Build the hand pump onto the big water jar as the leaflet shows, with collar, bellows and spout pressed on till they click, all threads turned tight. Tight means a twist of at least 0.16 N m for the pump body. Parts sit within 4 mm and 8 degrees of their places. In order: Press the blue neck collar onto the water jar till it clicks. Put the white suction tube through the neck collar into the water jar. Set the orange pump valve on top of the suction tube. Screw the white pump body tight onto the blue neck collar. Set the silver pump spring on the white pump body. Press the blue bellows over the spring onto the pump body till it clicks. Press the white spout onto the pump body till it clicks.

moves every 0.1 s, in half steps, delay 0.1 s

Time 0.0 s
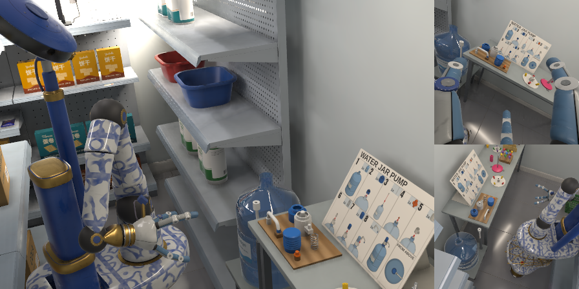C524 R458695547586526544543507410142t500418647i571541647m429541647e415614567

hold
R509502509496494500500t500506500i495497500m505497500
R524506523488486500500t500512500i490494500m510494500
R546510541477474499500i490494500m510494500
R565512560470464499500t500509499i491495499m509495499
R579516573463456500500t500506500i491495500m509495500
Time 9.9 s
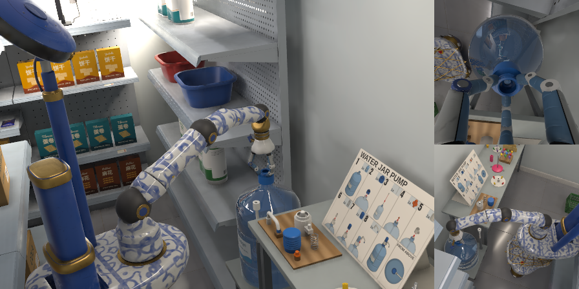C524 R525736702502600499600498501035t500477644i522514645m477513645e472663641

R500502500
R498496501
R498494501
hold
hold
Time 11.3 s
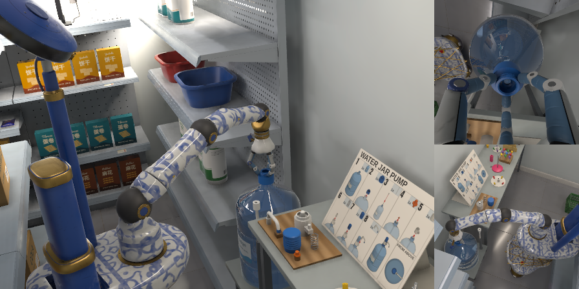C524 R525735702502600499600498501048t500469645i527517646m471516646e472663641

R499460498498498501500t500496501
R494438494494490501500
R488426486487476501500
R482438476475460500500
R477460467466446501500
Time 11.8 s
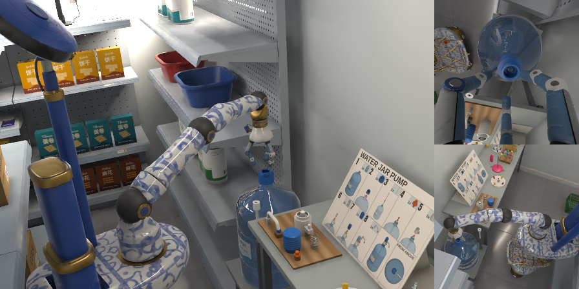C524 R524721700502600493599498512058t500463646i532518647m468518646e471661642

R474478462462440501500
R473486460461438499500
R472492458459436500500
R470496459460438502500
R470500459460438502500
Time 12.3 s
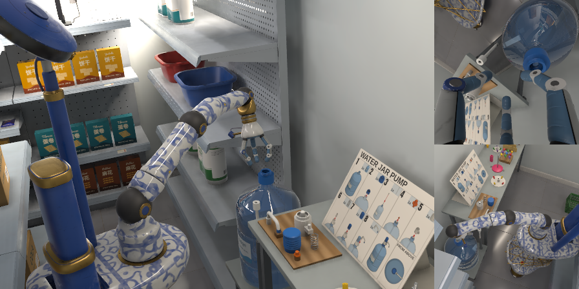C524 R518717689515592464579511561058t500463647i532518647m468518646e464656644

R471500457462438501500
R471500457461438499500
R471500457462438501500e465450478
R472502458462438501500
R472504458462440501500
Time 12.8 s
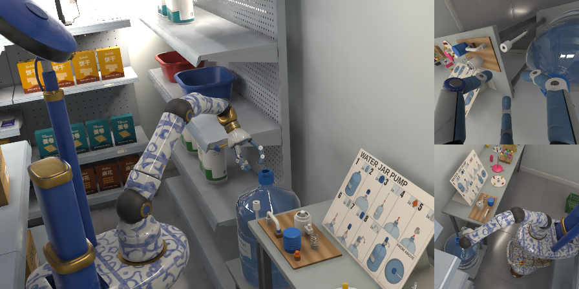C524 R511716677540577450536537586058t500463647i532518647m468518646e453642641

R470508459462438501500
R474512462462438501500
R477518463462440501500
R478522464462440501500
R480528468462440501500
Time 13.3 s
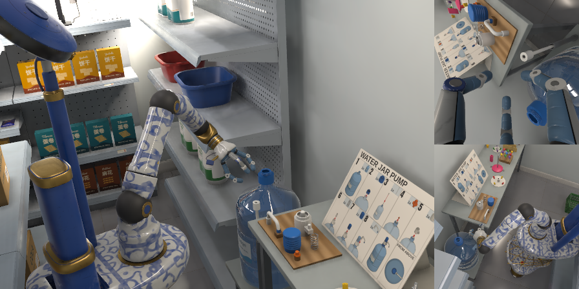C524 R505719667567561457489566575058t500463647i532518647m468518646e444632634

R481532470463440500500
R483538473463440500500
R485542474462438501500
R488542475462438501500
R486540476464442502500
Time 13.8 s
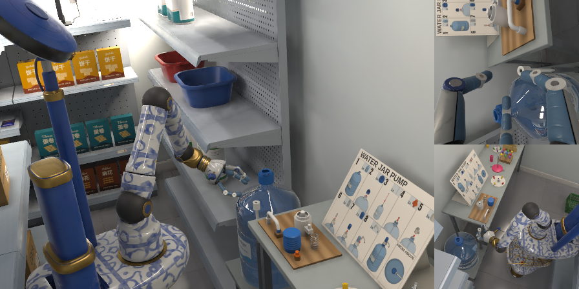C524 R501728661585550481457585532058t500463647i532518647m468518646e439628631

R488534479470452500500
R492526486478464501500
R496514493488480500500
hold
hold
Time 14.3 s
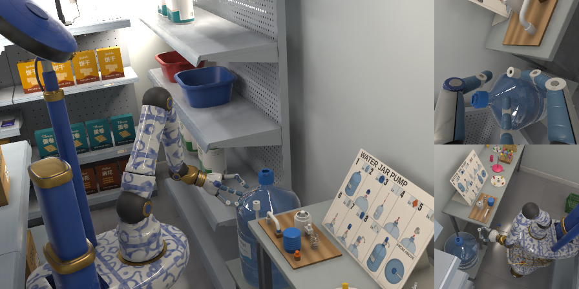C524 R499735657588548500452588499058t500463647i532518647m468518646e439628631

hold
hold
R512506498t500501500i499499500m501500500
R528514496t500508498i489494497m510494497
R538520495t500502500i498499500m502499500
R544524494t500507499i491495498m509495498
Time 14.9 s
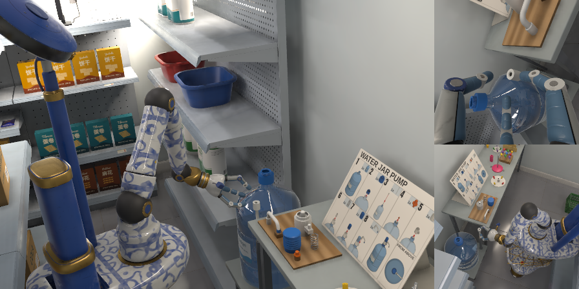C524 R502737657588548500452588500048t500467646i527516646m472516645e441629632

R541524496501498502500t500498501i504502501m497502501e535520506
R533524498
R525518500
R519514501500500500500m498501501
R511508499
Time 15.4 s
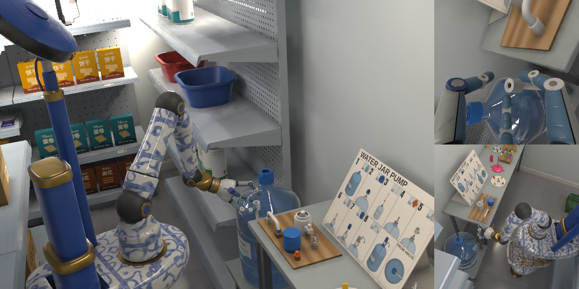C524 R511743656587549501451587500051t500466646i529517646m471517646e448634634

hold
hold
hold
Ri487493500m513493500
hold
hold
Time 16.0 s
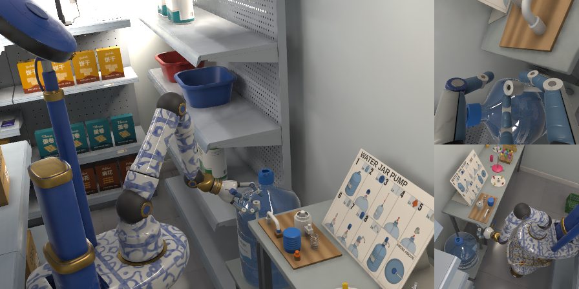C524 R512744656587549501451587500045t500466646i525514647m475514647e449635635

hold
Ri495497500m506497499
Ri492496499m509496498
Ri489495498m511495497
Ri487496496m513495495
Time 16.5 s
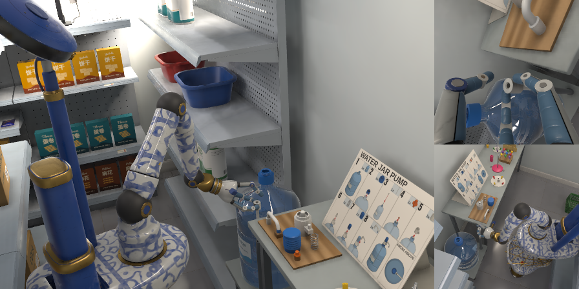C524 R512744656587549501451587500035t500466646i519509648m481509648e449635635

Ri485497494m514496494
Ri484499492m516498492
hold
hold
hold
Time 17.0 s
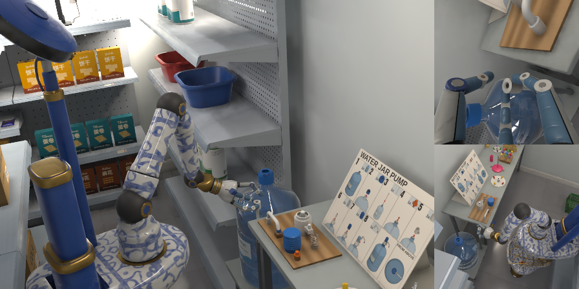C524 R512744656587549501451587500033t500466646i518508647m482508647e449635635

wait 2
R500496500
R500486500e500488500
R500470500e501472502
R500456500e500458500
R500446500e496448493
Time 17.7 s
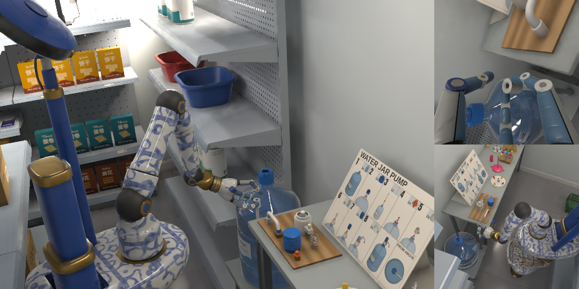C524 R512740656587549501451587500033t500466646i518508647m482508647e449632635

R500446500e496450493
R502452499e499454498
R502456499e501456502
R500456500e501456502
R500456500e501456502
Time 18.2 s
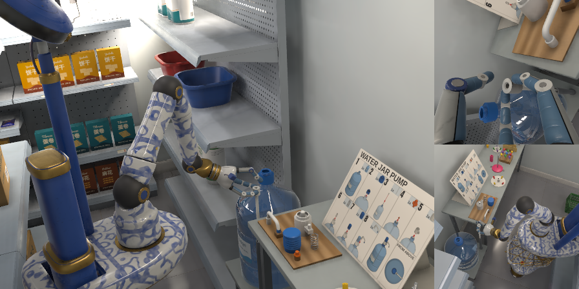C524 R512728656587549501451587500033t500466646i518508647m482508647e449619634

R500456500e501458502
R500456500e501458502
R499464498e504462507
R499478498e505476509
R500492500e503492505
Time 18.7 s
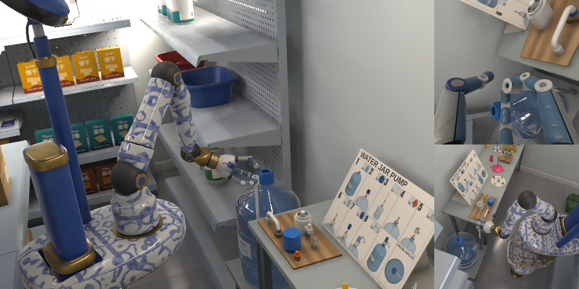C524 R512717656587549501451587500033t500466646i518508647m482508647e449608634

hold
hold
hold
hold
R500486500
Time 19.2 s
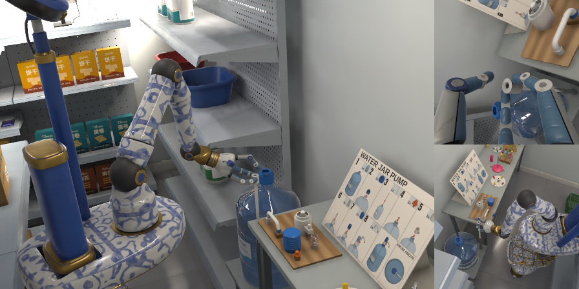C524 R512716656587549501451587500033t500466646i518508647m482508647e449607635

R500468500
R499438498500498500500
R499414498
R499394498500498500500
R499384498500496500500
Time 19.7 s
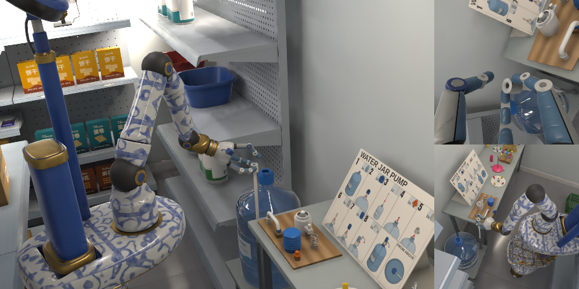C524 R512702656587549502451587499033t500466646i518508647m482508647e444599627

R499382498500496500500
R499382498500496500500
R500382500500496500500
R499382498500494500500
R499382498500494500500
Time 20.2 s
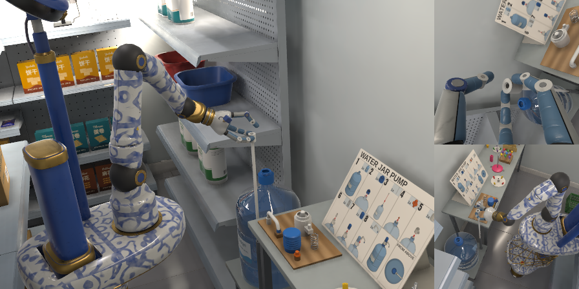C524 R512671656587549506451587497033t500466646i518508647m482508647e428586604

R499384498500494500500
R502388503498494501500
R503394510498494501500
R506400519500494500500
R508410527500494500500
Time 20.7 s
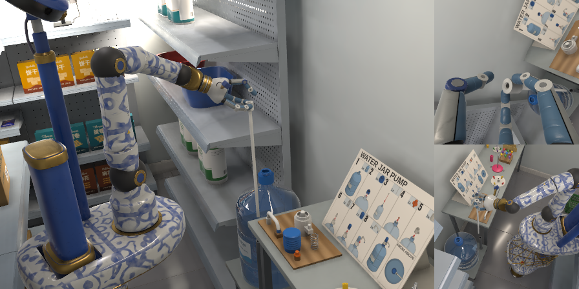C524 R512642658586549510451587494033t500466647i518508647m482508647e417584588

R511420535499494498500
R515426544
R517434555499496498500
R520444564500496500500
R522452572502496499500
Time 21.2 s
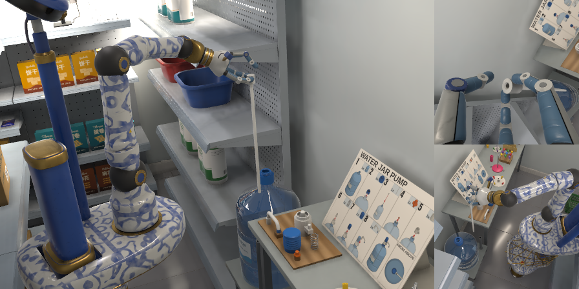C524 R515623669586549514451587491033t500466647i518508647m482508647e419584591

R525460578502496499500
R524468580
R524476576
R522486568
R517492559
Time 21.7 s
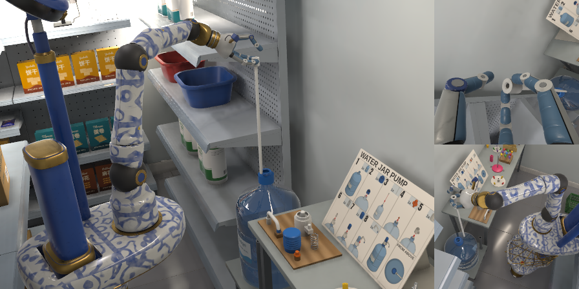C524 R522614689585550515451587491033t500466647i518508647m482508646e429587606

R514496550501498497500
R512498542
R510498531
R508500523
R505500513
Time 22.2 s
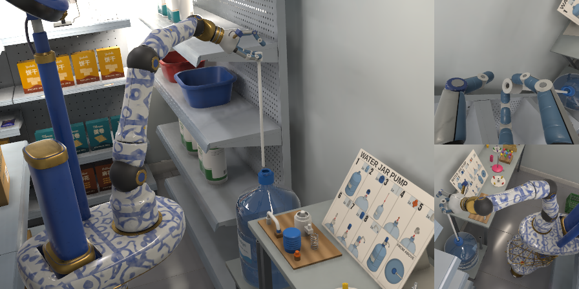C524 R525613700586549516452587491033t500466647i518508647m482508646e435592618

R501498506
hold
R500500500
hold
hold
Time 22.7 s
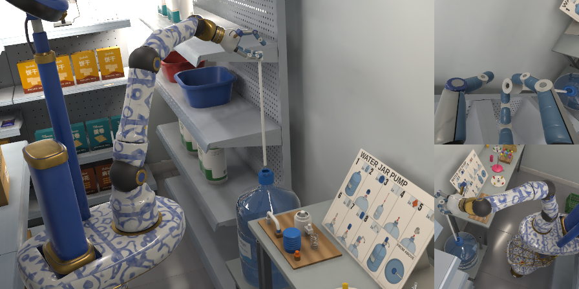C524 R526613702586549516452587491033t500466647i518508647m482508646e436593619

hold
R499502498
R499504498
R499506498
R498506497
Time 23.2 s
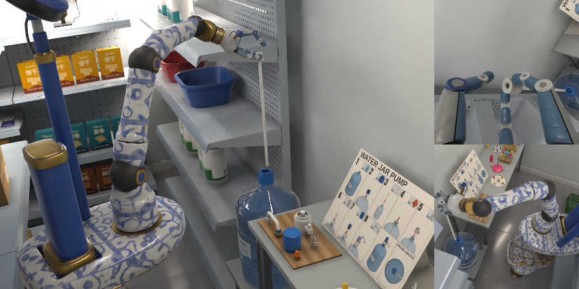C524 R526614701586549516452587491033t500466647i518508647m482508646e436593619

R498506492
R497506490
R497506490
R498506492
R498506492
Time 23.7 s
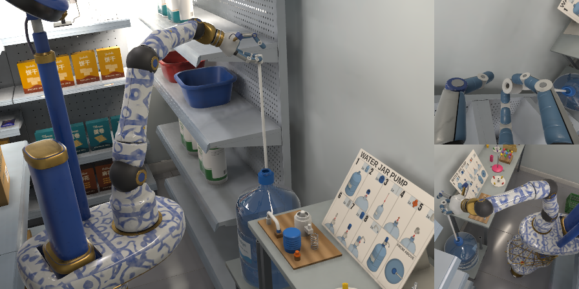C524 R525616700586549516452587491033t500466647i518508647m482508646e435592617

R499506494
R498506497
R499506498
R500512500
R500520500
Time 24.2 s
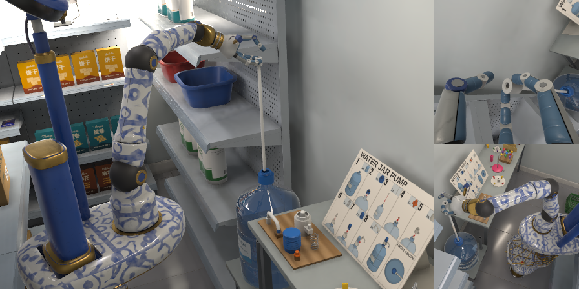C524 R525618699586549516452587491033t500466647i518508647m482508646e434591616

R500524500
R500522500
R499518498
R500512500
R500506500
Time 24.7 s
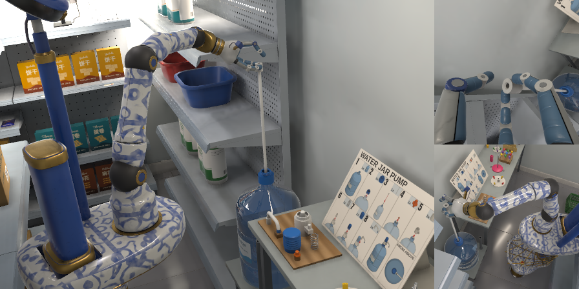C524 R524623699586549516452587491033t500466647i518508647m482508646e434591616

hold
hold
hold
R502518499
R502536499
R500554500
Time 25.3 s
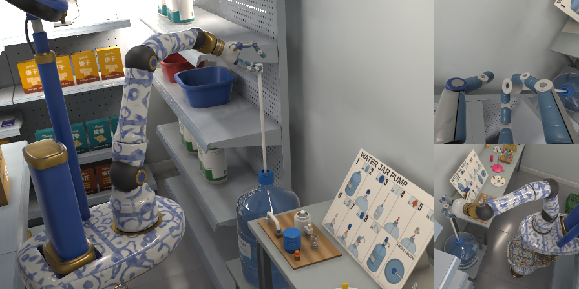C524 R525625699586549516452587491033t500466647i518508647m482508646e434591616

R501564502
R502582503
R503598505
R500608504499500498500
R500608504
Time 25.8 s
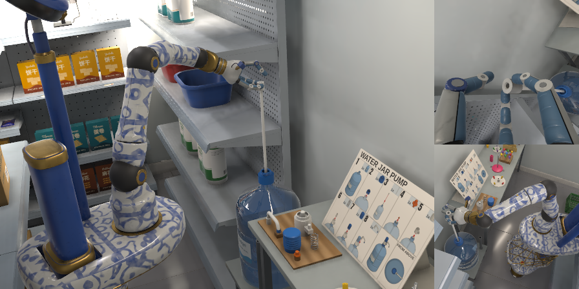C524 R525644699586549516452587491033t500466647i518508647m482508646e435592619

R502610503
R503610505
R500610504
R500610504
R500610504
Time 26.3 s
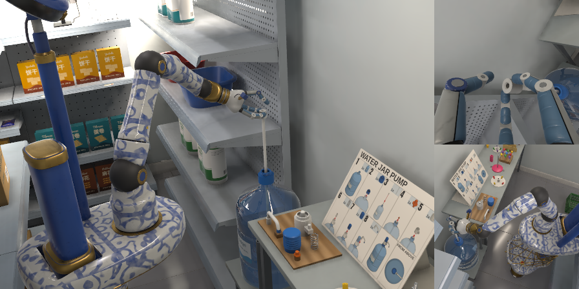C524 R525673700586549516452587491033t500466647i518508647m482508646e439599630

R503608505502500499500
R502610503
R500608504
R500602504
R500592504
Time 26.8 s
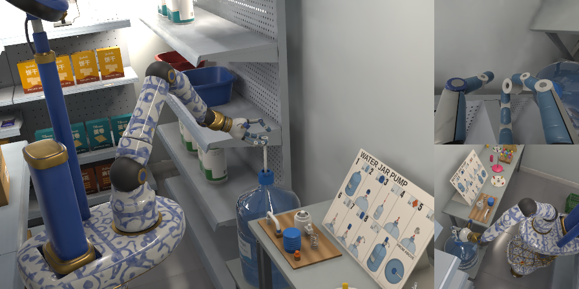C524 R525702701586549516452587492033t500466647i518508647m482508647e443612644

R501570502
R501544502500498500500
R500520500
hold
hold
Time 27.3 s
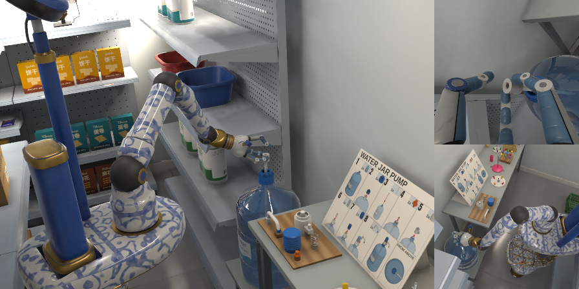C524 R525718702586549516452587491033t500466647i518508647m482508647e446622651

hold
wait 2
R497514499
R495532496
R495540496
R496540497
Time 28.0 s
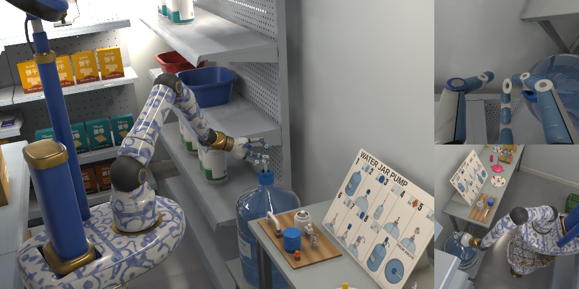C524 R525721701586549516452587491033t500466647i518508647m482508647e447624652

R497538499
R499536498
R500528500
R500520500
hold
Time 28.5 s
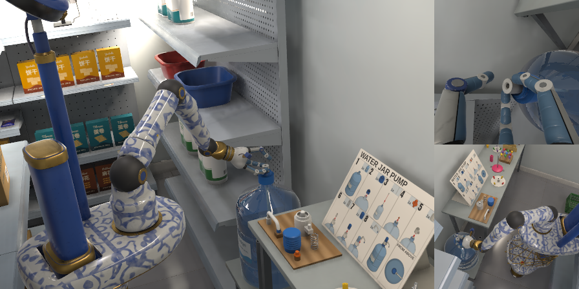C524 R525730701586549516452587491033t500466647i518508647m482508647e448630656

hold
Ri498502500m502502500
Ri496504500m504503500
Ri497502500m504502500
Ri498501500m503500499
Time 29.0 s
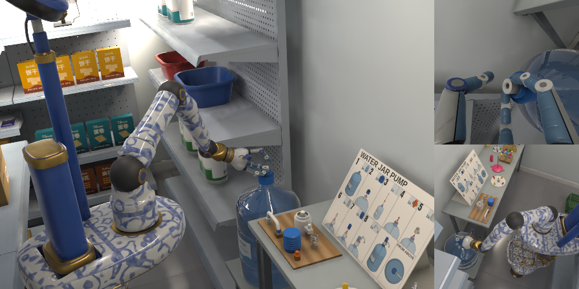C524 R524731701586549516452587491035t500466647i519508647m480509647e448631656

Ri500499500m501499499
R499500498t500498500i501500499m500499499
R497498499t500497500i502501499m499500499
Rt500496500i502502499m499501499
R497494499t500494500i506505500m494504500
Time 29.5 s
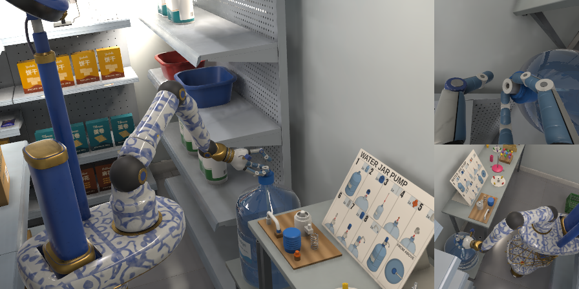C524 R524731701586549516452587491037t500465647i520509647m479509647e448631656

R489478497t500497500i509507500m491507500
R483462494500502500500t500499500i508507500m492507500
R481452478504506503500t500503500
R488454458507512508500t500504500
R502464430511522515500t500505500
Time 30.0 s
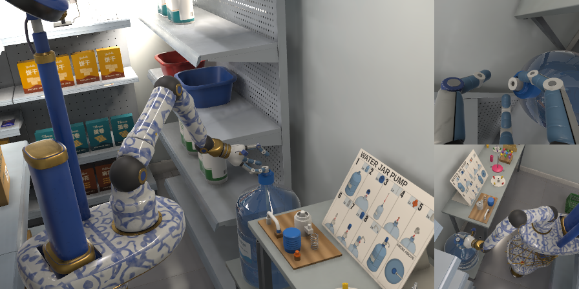C524 R521725699586549515451587493054t500461647i529516646m471516647e446625653

R514478405514532522500
R521490390518538524500
R521496385518540524500
R522498383516540525500
R522500383517538527500
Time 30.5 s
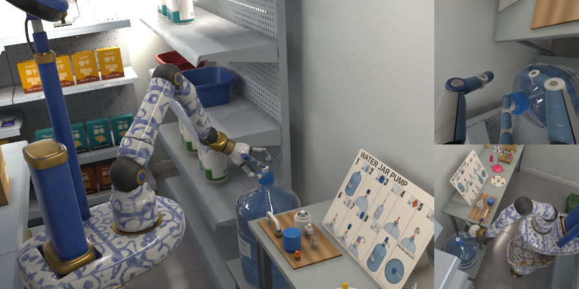C524 R523720675578562501439577519052t500466647i530517646m470517646e449612641

R523500382519538526500
R522500383519540526500
R522498383517540527500
R521498381517538527500
R521500381516538525500
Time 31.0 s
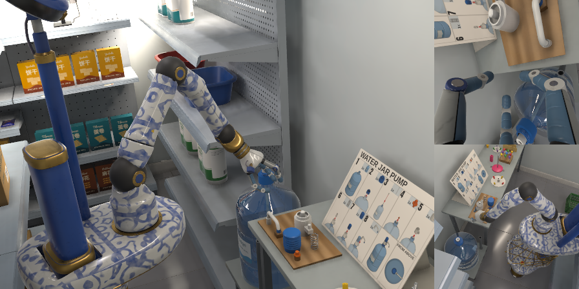C524 R528720645560579488436556552052t500466647i530517646m470517646e455603624

R521500381518538524500
R519500382519538526500
R520500379519538526500
R521502381517538527500
R519504382517540527500
